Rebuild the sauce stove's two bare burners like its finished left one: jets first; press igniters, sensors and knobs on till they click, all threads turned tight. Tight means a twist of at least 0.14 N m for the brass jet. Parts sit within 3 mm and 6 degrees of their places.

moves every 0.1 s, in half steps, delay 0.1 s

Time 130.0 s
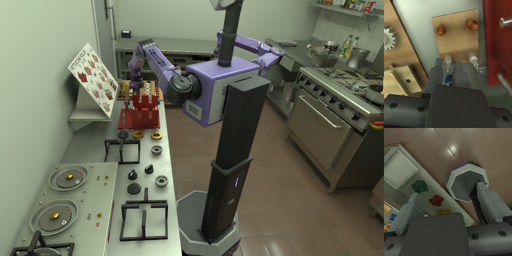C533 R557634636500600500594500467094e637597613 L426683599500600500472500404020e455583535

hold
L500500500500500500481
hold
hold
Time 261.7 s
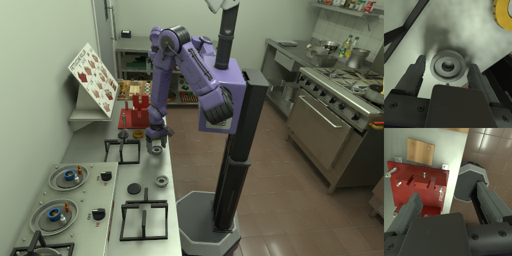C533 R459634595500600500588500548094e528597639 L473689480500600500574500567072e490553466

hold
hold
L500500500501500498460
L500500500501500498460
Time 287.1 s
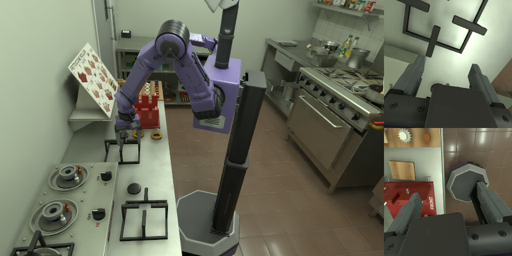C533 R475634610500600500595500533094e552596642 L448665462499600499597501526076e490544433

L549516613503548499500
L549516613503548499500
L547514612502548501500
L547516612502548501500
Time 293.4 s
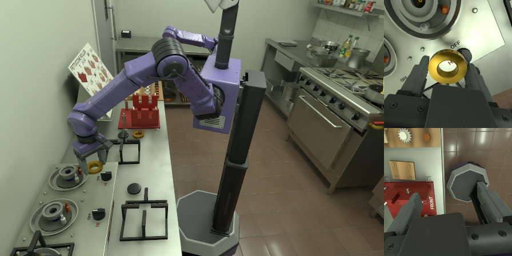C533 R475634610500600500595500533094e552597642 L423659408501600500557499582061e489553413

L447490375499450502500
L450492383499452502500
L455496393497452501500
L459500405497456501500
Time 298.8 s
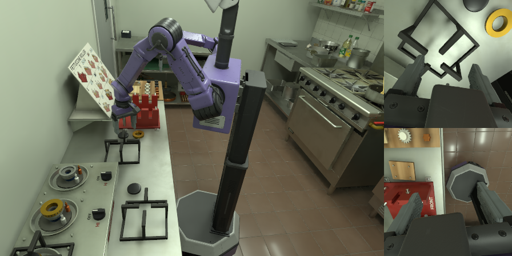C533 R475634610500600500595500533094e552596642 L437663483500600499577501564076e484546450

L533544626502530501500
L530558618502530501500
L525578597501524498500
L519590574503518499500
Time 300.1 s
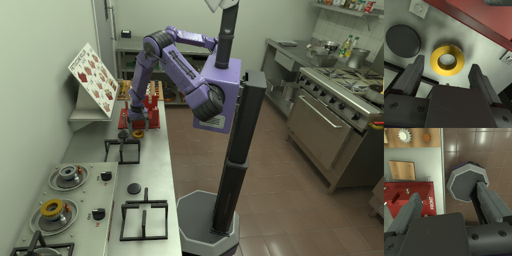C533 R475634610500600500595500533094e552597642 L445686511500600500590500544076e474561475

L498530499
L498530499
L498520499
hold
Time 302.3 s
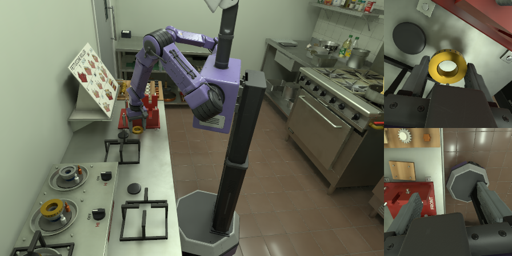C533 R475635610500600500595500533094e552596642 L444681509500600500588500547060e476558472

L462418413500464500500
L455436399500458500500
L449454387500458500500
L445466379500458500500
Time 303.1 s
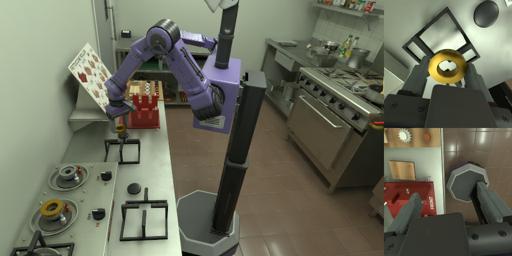C533 R475634610500600500595500533094e552597642 L429661477500600501561500580060e482547450

L443482374500460500500
L443482374500462500500
L444482372500462500500
L443482374497462501500
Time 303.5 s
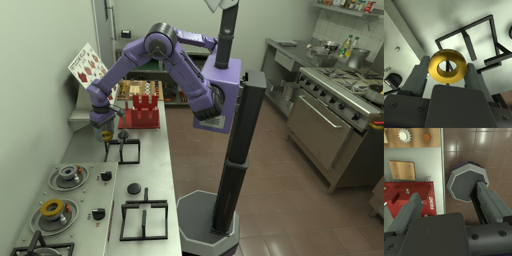C533 R475634610500600500595500533094e552597642 L419659456500600501541499591060e481549440

L443482374497460501500
L444482376497458501500
L447488379500456500500
L449494387500456500500
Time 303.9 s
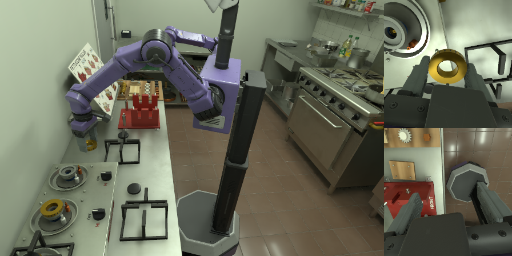C533 R475634610500600500595500533094e552597642 L408656433500600500516500599060e477554431

L452506394500462500500
L458516407499468502500
L470528433499480502500
L481534459499486502500
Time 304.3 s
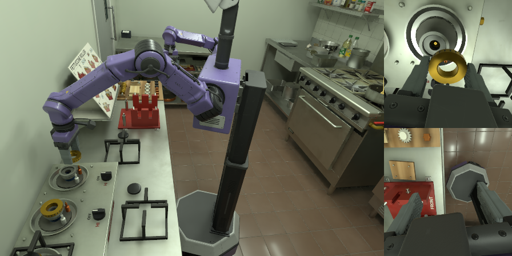C533 R475634610500600500595500533094e552597642 L401656417501600501496499600060e473559427

L491526479
hold
hold
hold
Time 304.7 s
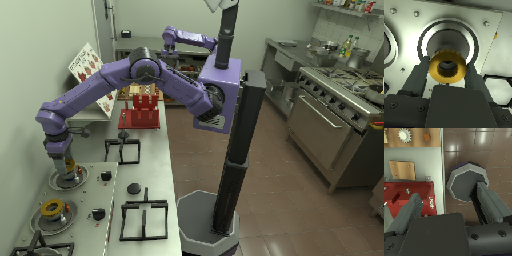C533 R475634610500600500595500533094e552597642 L398661411500600501490499600060e470564425

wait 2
L501506503498500499500
L501514503
L503522503
L502524501
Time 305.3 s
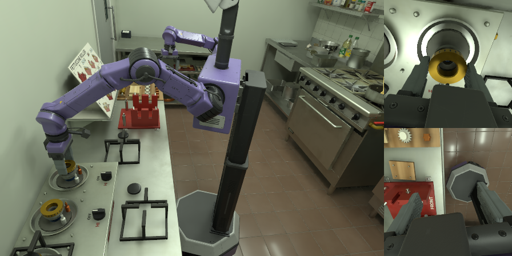C533 R475634610500600500595500533094e552597642 L399662412500600500490500600060e469564426

hold
hold
hold
L500502500500500500516
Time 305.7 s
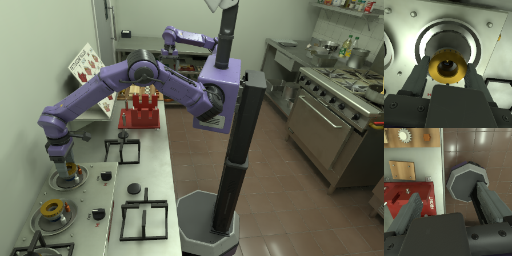C533 R475634610500600500595500533094e552597642 L399665412500600500490500600060e469566426

L500502500
hold
hold
hold
hold
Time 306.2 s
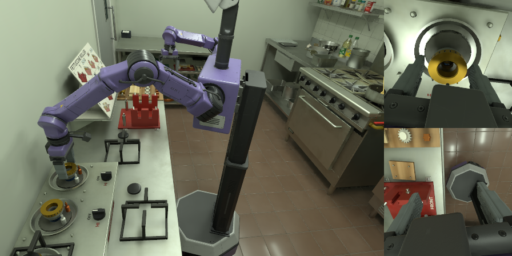C533 R475634610500600500595500533094e552597642 L399666412500600500490500600076e468566426

L502478501
L506458502500496500500
L521444512500484500500
L543450523500472500500
L555466529500462500500
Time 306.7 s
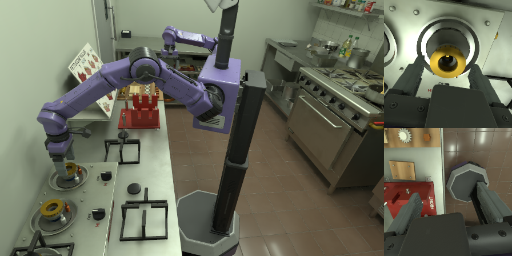C533 R475634610500600500595500533094e552597642 L400661412500600500488500599076e471563426

L563484532500456500494
L566500534501452498500
L572510536501452498500
L579516534501452498500
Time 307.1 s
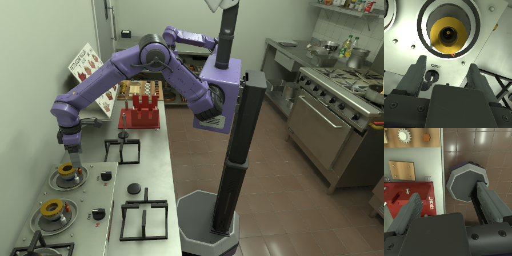C533 R476634610500600500595500533094e551597642 L409656417499600500465500594070e477554432

L582518531500452500500
L585518524500452500500
L585518517500452500500
L585518507501452498500
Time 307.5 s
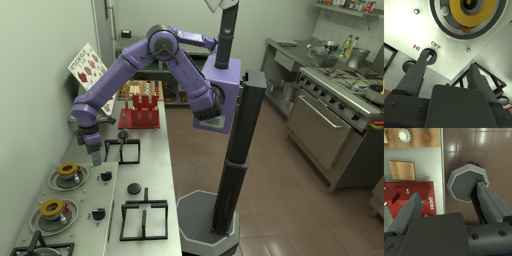C533 R475634610500600500595500533094e551597641 L423659423500600500440500580070e483547438

L585518500501452498500
L587518490501450498500
L587518484500452500500
L585522479500452500500
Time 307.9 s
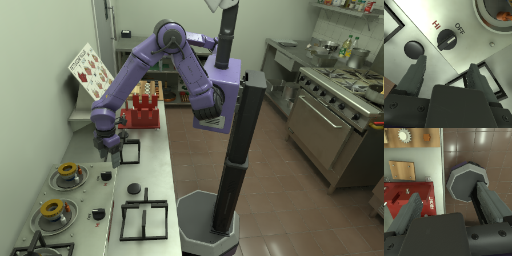C533 R475634610500600500595500533094e551597642 L437662423500600500420500560070e488543442

L579528477498452499500
L571538478498452499500
L561550480500452500500
L553574484501456498500
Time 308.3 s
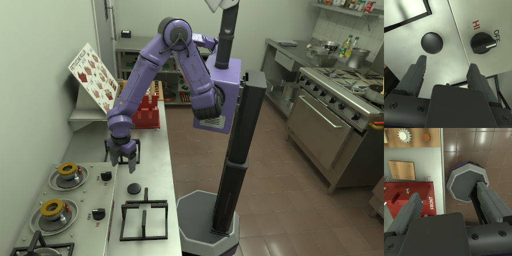C533 R476634610500600500595500533094e552597642 L450667419500600499407500536070e491542442

L544592485500460500500
L531590491501470498500
L517574494500478500500
L505544498
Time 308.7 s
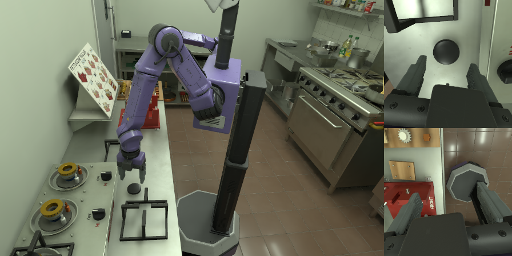C533 R475634610500600500595500533094e552597642 L458682417500600500401500511070e481549434

L503520499
hold
hold
hold
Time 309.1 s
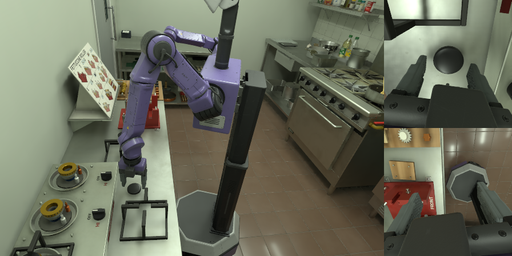C533 R476634610500600500595500533094e552597642 L459686416500600500400500508070e480551433

hold
L498512499
L496522499
L496532499
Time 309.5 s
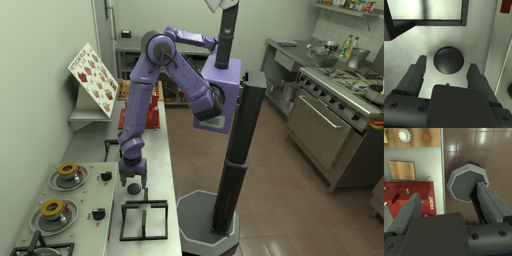C533 R476634610500600500595500533094e552597642 L459687416500600500400500508070e479552432

L498530499
L498522499
hold
hold
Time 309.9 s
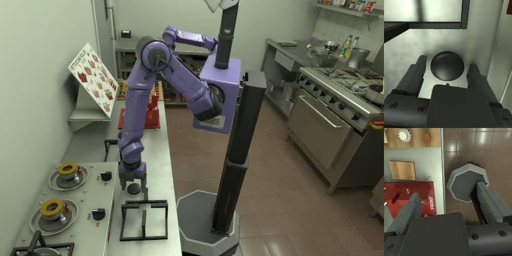C533 R475634610500600500595500533094e552597642 L458691416500600500400500508070e476555430

hold
L502500501500500500460
L500500500500500500460
L500500500500500500460
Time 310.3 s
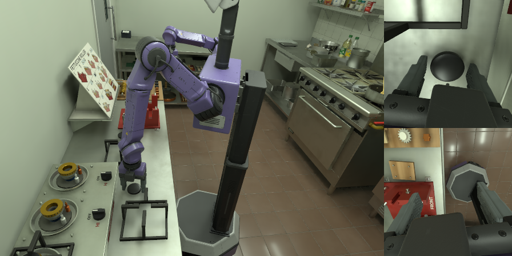C533 R476634610500600500595500533094e552597642 L458691416500600500400500508055e476555430

L500500500500500500490
L500500500500500500490
L500500500500500500490
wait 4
L500478500500502500500
L497454497500506500500
L484422485500514500500
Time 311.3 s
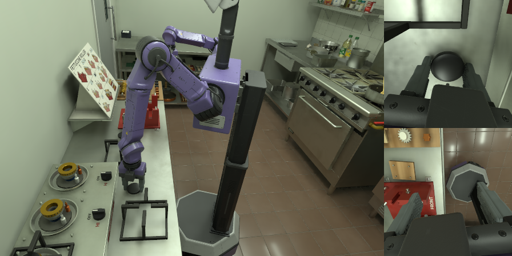C533 R475634610500600500595500533094e552597642 L458690416500600500400500508055e476555430

L471402474500522500500
L460406464500532500500
L454424459500540500500e540474500
L451444454500544500500e524488481
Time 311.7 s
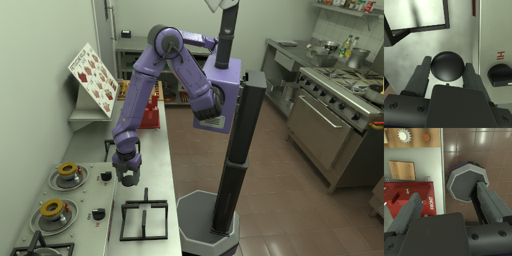C533 R476634610500600500595500533094e551597642 L454675412500600500402500521055e484547435

L446456450500546500500e515498471
L443462446500548500500e505506465
L440466445500548500500e500514461
L433470440499548502500e493520457
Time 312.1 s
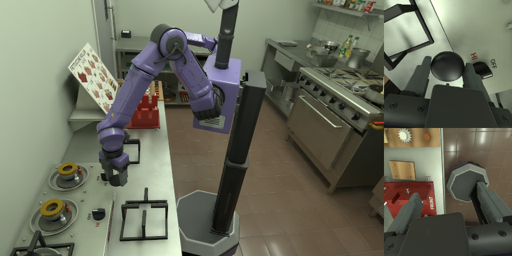C533 R475634610500600500595500533094e552597642 L445668404500600500412500547055e488546431

L430472435497548501500e490526453
L427474432497548501500
L426474431500548500500
L426474431500548500500
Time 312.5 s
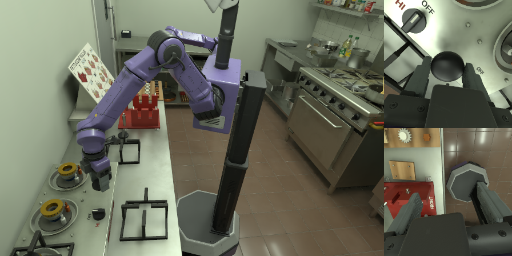C533 R475634610500600500595500533094e552597642 L433663393500600500428500570055e486549424

L427474434500548500500
L430476437499548502500
L435480441499546502500
L440482445499548502500
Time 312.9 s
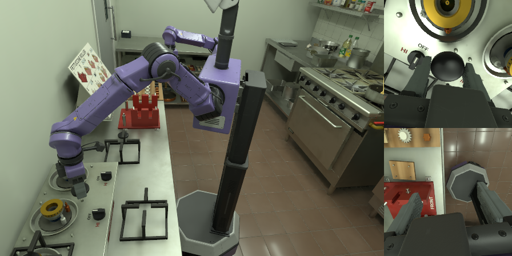C533 R475634610500600500595500533094e552597642 L421659383501600500450500587055e483556415

L444486449500546500500
L447488452500544500500
L451492454500536500500
L456502458499526502500
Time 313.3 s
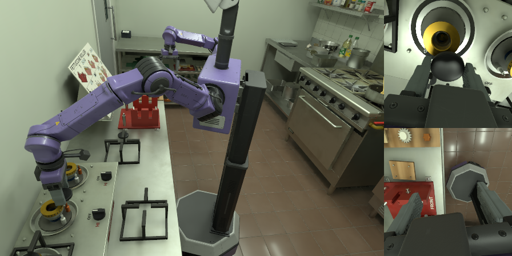C533 R475634610500600500595500533094e552597642 L410657373501600500477500597055e478568408

L464510465499516502500
L476510478
hold
L496500499
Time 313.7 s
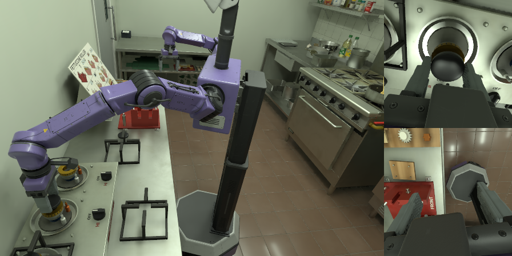C533 R475634610500600500595500533094e552597642 L405659369500600500484500599055e475574406

hold
L502498501
hold
L500502500
L502510501
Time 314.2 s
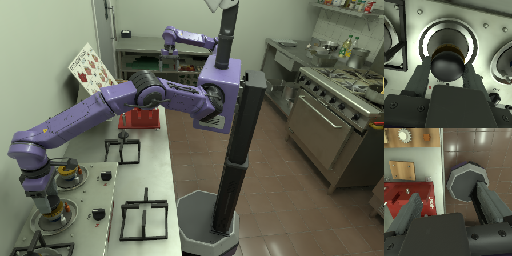C533 R475634610500600500595500533094e552597642 L405659369500600500484500599055e475575406

L504518501
L504522501
L502520501
L500512500
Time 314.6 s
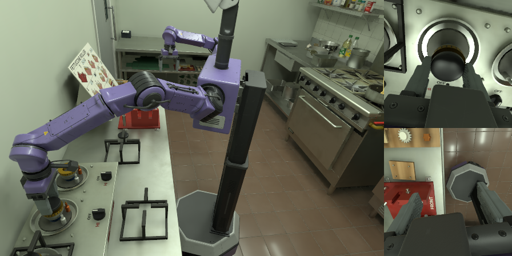C533 R475634610500600500595500533094e551597642 L406661369500600500484500599055e474575406

hold
hold
L500502500500502500515
hold
